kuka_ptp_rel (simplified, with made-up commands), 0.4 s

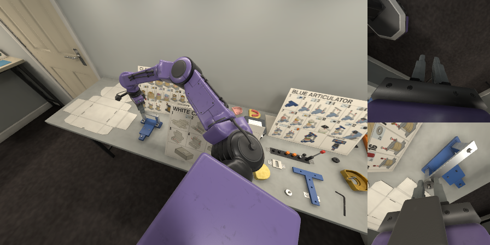R joints 109 30 38 59 -29 -78 139, 634 -330 118, 0 0 -100, -97 25 0, 25. L joints 150 91 37 120 -47 -120 26, 400 399 212, 0 0 -100, 69 72 0, 20. Torso joints 815. Base. Head -53 52. Camera 96 -61 674, 37 -49 -79, -80 -60 0

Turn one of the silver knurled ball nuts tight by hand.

R: PTP_REL {A1 -2.57, A2 2.50, A3 6.62, A4 -0.06, A5 -5.22, A6 -2.84, A7 -25.46}
R: GRIP(34.7)
L: PTP_REL {A1 0.01, A2 -0.19, A3 0.01, A4 0.00, A5 0.10, A6 0.06, A7 0.08}
